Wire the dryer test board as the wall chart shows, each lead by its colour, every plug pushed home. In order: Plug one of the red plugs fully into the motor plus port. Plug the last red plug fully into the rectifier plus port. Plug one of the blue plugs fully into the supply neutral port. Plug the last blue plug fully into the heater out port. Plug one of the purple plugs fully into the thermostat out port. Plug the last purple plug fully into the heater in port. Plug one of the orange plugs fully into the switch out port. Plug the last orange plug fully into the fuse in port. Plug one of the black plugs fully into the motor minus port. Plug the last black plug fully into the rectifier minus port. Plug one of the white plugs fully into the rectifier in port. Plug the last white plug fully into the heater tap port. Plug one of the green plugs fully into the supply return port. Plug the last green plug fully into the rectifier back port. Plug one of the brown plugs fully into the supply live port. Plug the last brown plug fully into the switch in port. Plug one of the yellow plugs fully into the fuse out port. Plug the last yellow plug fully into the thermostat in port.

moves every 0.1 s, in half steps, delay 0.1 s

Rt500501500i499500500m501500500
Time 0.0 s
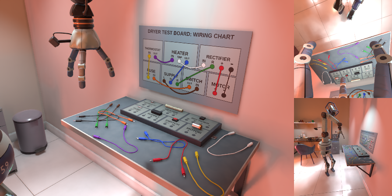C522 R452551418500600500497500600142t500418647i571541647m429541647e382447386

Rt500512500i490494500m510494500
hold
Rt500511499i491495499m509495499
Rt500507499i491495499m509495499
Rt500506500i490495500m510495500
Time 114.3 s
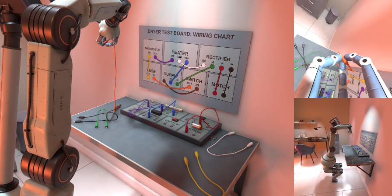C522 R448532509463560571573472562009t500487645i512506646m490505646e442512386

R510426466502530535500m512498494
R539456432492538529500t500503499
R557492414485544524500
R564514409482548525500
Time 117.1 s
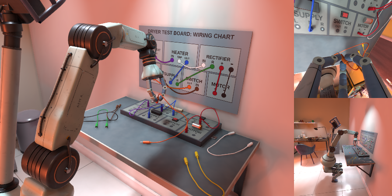C522 R512592471523589460541454421009t500487645i512506646m490506646e456523417

R549588521471506484500
R530574506477502489500
R511554500484500496500
R501534499492500500500i486496493
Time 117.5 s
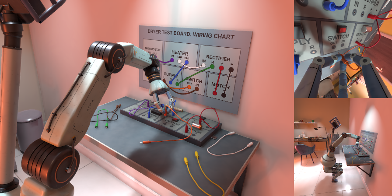C522 R521609475529576442532435431009t500487645i512506646m490506646e464538435

R500520500496500502500
hold
R500502500
hold
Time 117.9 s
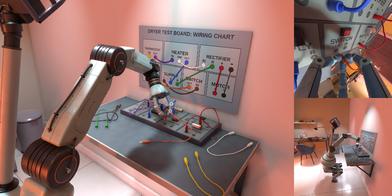C522 R521612475529575440532433433009t500487645i512506646m490506646e466541438

hold
R500504503497498500500
R499508504494500500500
R499510504494500500500
R499510501494500500500
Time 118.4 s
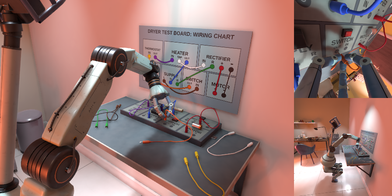C522 R521613476529573438533432435009t500487645i512506646m490506646e466543439

R498508496
R500508492
R498508493
R499508499
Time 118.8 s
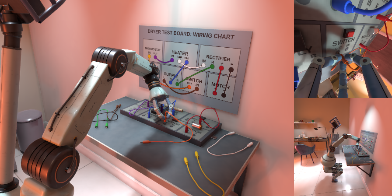C522 R520615475529572437533430436009t500487645i512506646m490506646e466544440

R501510501
R501512501
R500512500
R500510500
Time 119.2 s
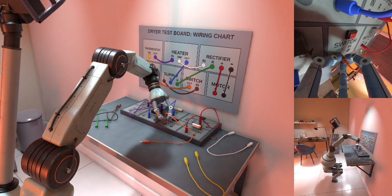C522 R520617475529572437533430436009t500488645i511507646m490506646e466544441

R501508499
Rt500505498i489492494m511493494
hold
hold
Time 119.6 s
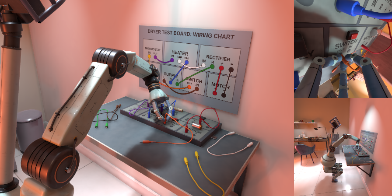C522 R520618475529572437533430436009t500489645i511508646m490507646e466544441

Rt500503499i490493495m510494495
Rt500499500i496497497m504498497
R501504499504498504500t500494502i502500500m497502500
R501502499512496508500t500493502i505502500m495503500
R503498497519492512500t500492502m494503500
R501494496526490516500
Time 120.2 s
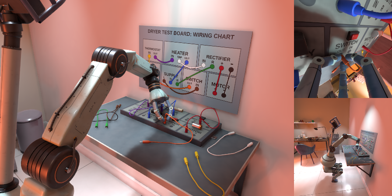C522 R520618475528574439535433435013t500486645i513508646m488507646e466543439

R503492494530488518500t500494501m498501500
R503490494532488519500t500496502m500500501
R501488496530488520500t500499501
R503488497529488519500t500502500
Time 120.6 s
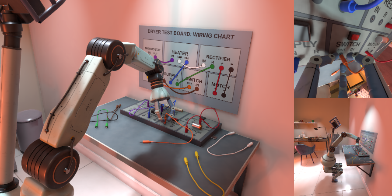C522 R521617474523587457547451427023t500480646i516510647m483510646e465534429

R503488497529488519500
R503486494530490520500
R503486494530490520500
R501488496527490518500
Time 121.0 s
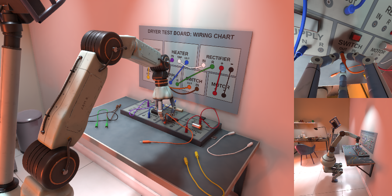C522 R521614474510598482561480423022t500481647i517510647m484510647e464527420

R503490497522492512500
R501492499516494509500
hold
hold
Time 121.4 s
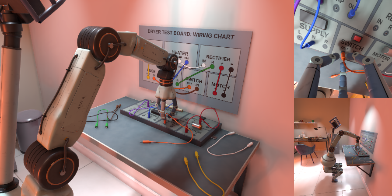C522 R521612474501600498566497425022t500481647i517510647m484510647e463525414

R500500500500500500500
hold
Rt500505500i496497500m505497500
R500498500
R500496500t500505500i496497500m505497500
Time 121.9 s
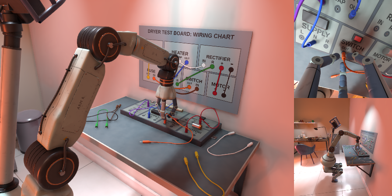C522 R521612474500600500567500426018t500483647i515509647m485509647e463524414

Rt500505500i495498500m505497500
Rt500502500i497499500m502499500
Rt500508496i490495495m511494494
Rt500502500i498498500m501499499
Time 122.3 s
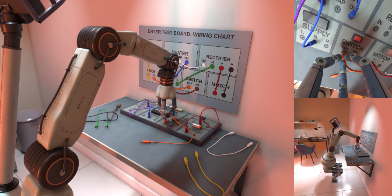C522 R521611474500600500567500426008t500488647i511506647m490506647e463524414

R500506500t500507497i491495495m510494495
R500510500t500510494i484492490m517491489
R500514500t500512493i483491489m518491488
R500520500t500509495i486493492m515493491
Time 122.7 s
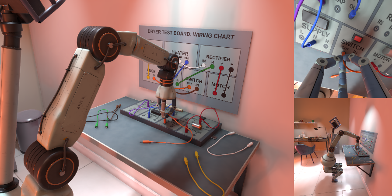C522 R521612474500600500567500426000t500493645i509503645m493503645e463524414

R500524500i487494493m514493492
R500524500i487494492
R500522500
R500524500t500508496
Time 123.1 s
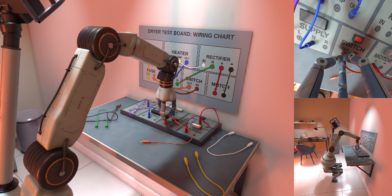C522 R521614474500600500567500426000t500493645i509503645m493503645e464525415

hold
R499522501t500509495i486494492m515493491
R499510501t500504497i490497495m509496494
R500500500t500495500i500502499m499502499
R500496500t500489502i507506502m492506502
R500494500t500489502i508506502m491507502
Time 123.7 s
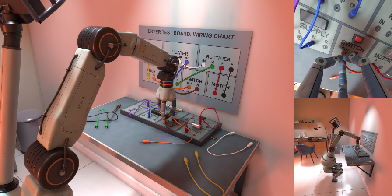C522 R521613474500600500567500426003t500491644i509504645m491504645e463525414

R500494500t500492502i508506502m492506502
R500496500t500497501i504502501m496503501
Ri501501500m499501500
R500498500
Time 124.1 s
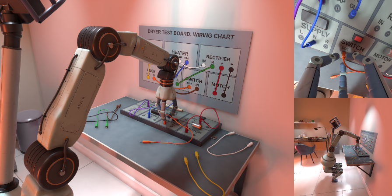C522 R521612474500600500567500426022t500481647i517510647m483510647e463524414

hold
hold
R500496500
R500490500
R500474500
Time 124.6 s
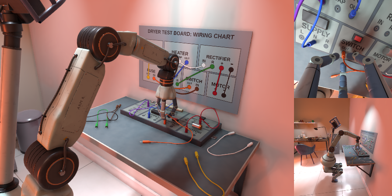C522 R521612474500600500567500426022t500481647i517510646m484510647e463524414

R499456499500498500500
R491436483502486504500
R482428467502470507500
R467450439505454510500
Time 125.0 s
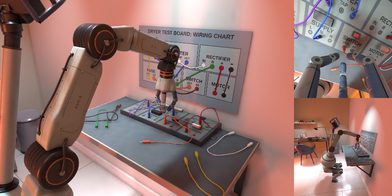C522 R520600471498600501572502431022t500481647i517510646m484510646e461523412

R452486416505442513500
R446510405506436514500
R449526411505436515500
R457550426503438514500
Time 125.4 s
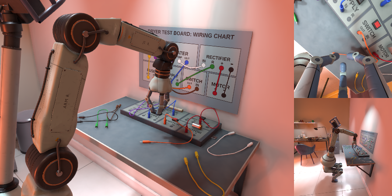C522 R509598454489599502594511469022t500481647i517510646m484510646e451516401

R467570444505444513500
R479566469503460508500
R490552488500478506500
R496532496499492501500
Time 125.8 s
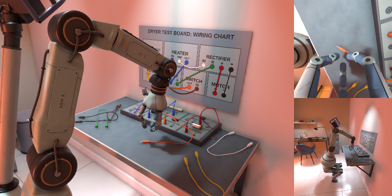C522 R503610444482598500598518502022t500481647i517510646m484510646e449515398

R499518499
R500506500500500500500
hold
hold
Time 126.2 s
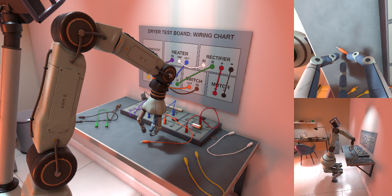C522 R502614443481598499598519506022t500481647i517510646m484510646e450515399

hold
R496506499t500501500
R493514499t500504498i496497498m504497498
R493524499500502500500t500502500i498499500m502499500
R490534499t500503499i497498499m504498499
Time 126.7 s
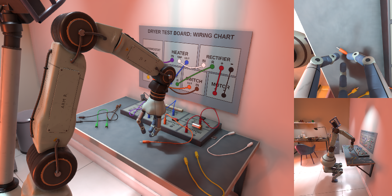C522 R502616443481598499598519506021t500482647i516509646m484509646e450515399

R490534499499502499500t500505498i494497497m506496497
R494528500t500499501i500500501m499500501
R499520499t500498501
R500514500
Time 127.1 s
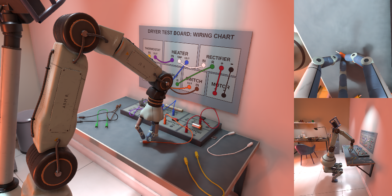C522 R500623443481598498598519504010t500486645i511507644m489506644e452516401

R500512500
R500510500
R499508499501500501500
R496508499500500503500t500499501
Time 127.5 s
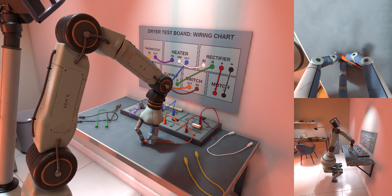C522 R500625443481598499598519504017t500484646i514508647m485508647e453516401

R494508500500500506500
R496506502499500507500
R497506500500500506500t500497502
R497506500499500504500
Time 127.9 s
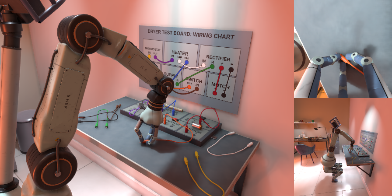C522 R499625443478598499597522504016t500485646i514508647m485508647e454517402

R500504500500500503500t500497502
R500504500500500503500t500498501i495497500m505497500
R499506501500500506500
R499506501500500508500
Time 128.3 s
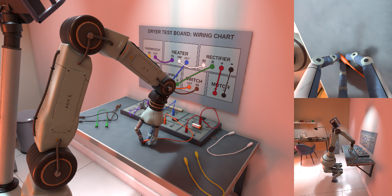C522 R499625443474597499597526505016t500484646i514508647m486508647e455517403

R497506500500500511500t500501500i498499499m502499499
R497508500499500513500t500504498i494497496m506497496
Rt500507497i491495495m509495495
R496506499499500504500t500507497i490494495m510495495
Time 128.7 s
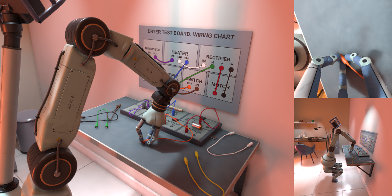C522 R499625443468595499594533505012t500484646i512507647m488506647e458519404

Rt500507497i490494494m511495494
Ri489493494
R497504500
R497500500
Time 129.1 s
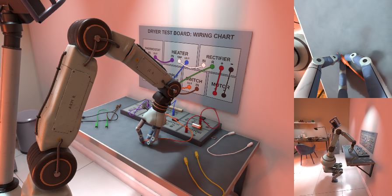C522 R499626443466594498594534504010t500486645i511506646m489506646e459519405

R497492500
R499474501
R499454507498502496500
R495430520494512486500i489495495m511496495
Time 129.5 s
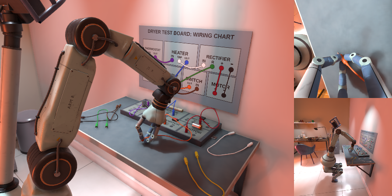C522 R498623443466594498594534504009t500487645i511505646m489505646e458519404

R488412536489520473500m511497495
R483414556486526465500
R479430574485528461500i488495494
R477452586483530459500m511497494
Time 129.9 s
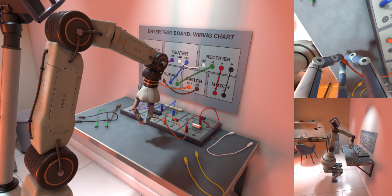C522 R496604452486599494598513487009t500487645i512505647m489505646e448515398

R474468594485530461500
R473482601485530461500m512497494
R473492604483530459500
R470496607485532458500
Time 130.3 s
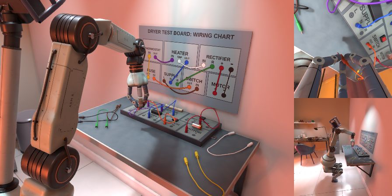C522 R492598470511598483593484468009t500487645i511505647m489505646e449517405

R470500607485532458500i487496493
R473506604485530458500
R477514594485528461500m512498495
R481536578486526465500
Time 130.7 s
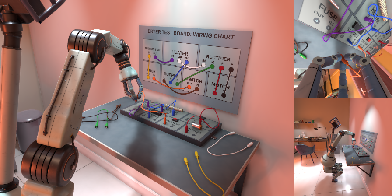C522 R486597493535587466574452452009t500487645i511506646m489505646e450529430

R485562560488522469500
R492566534492514479500
R499554513497508489500m513497494
R501534501t500504499
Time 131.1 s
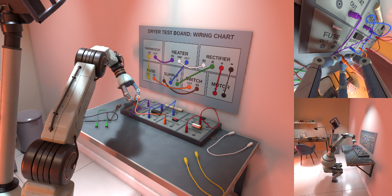C522 R483607506546575452553434447009t500488645i511506646m489506646e447547451

R501520499
Rt500503499
hold
R500500500
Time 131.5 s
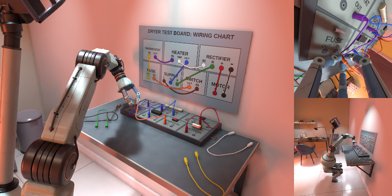C522 R483612506547574451551433446009t500488645i511506646m489506646e447549452

hold
hold
R499504501499500499500
R497508503
R497510503496500499500
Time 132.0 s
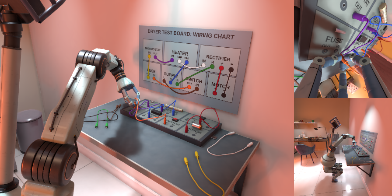C522 R483612507547574451551432447009t500488645i511506646m489506646e447549452

R499510501
R500510497m513498493
R501510490i487496493
R501508493
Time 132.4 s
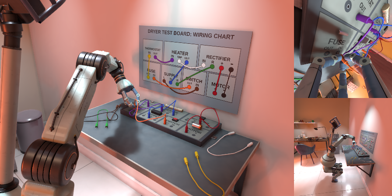C522 R483614507547572450550431448009t500488645i511506646m489506646e447551454

R500508500m513498494
R501510501t500502499
R501512501
R501512501t500504498i489493494m511493494
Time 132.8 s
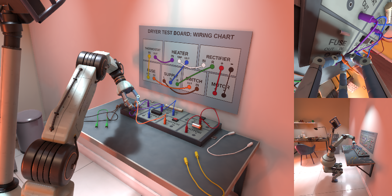C522 R483616506547572450550431448009t500488645i511507646m489506646e447550453

R500510500
hold
hold
hold
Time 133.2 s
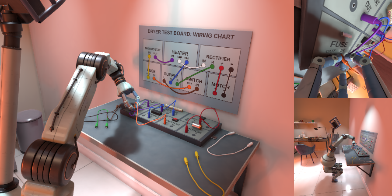C522 R483618506547572450550431448008t500489644i511507646m489506646e447551454

Rt500503499i490494495m510495495
Rt500499500i496498497m504499498
R499502499503498506500t500494502i502501500m497503500
R500500497509496511500t500493502i505503500m495504501
R503496497515492517500t500493502i505503500m495504500
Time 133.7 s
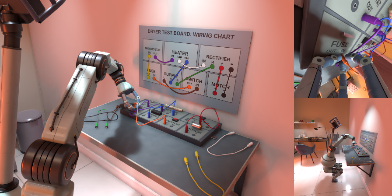C522 R483618506547574451552432448011t500487645i512507646m488506646e447550453

R503494497519490524500t500493502m496503501
R503492497522488526500t500494502i502501500m498501500
R504490496523488528500t500495502
R504490496522490529500
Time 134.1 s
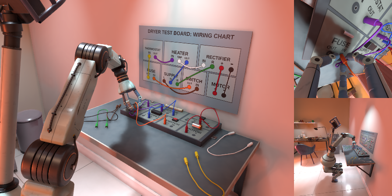C522 R483617506537586464565449444022t500481646i517510646m484510647e450541445

R504490496522490529500t500501500
R503488497521488528500t500502499
R504486496522488526500
R504486496523490528500
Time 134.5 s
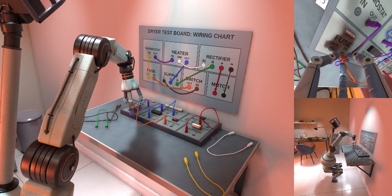C522 R483615505520596482578473444023t500480647i517510646m483510646e453533435

R504486496522490526500t500501500
R503490497516492521500
R501494499510494512500
R501496501506498505500
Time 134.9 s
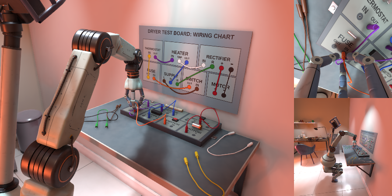C522 R483613505502600499585498448022t500481647i517510646m483510646e455528427

hold
hold
hold
R499500499499500501500t500505500i496498500m504498500
hold
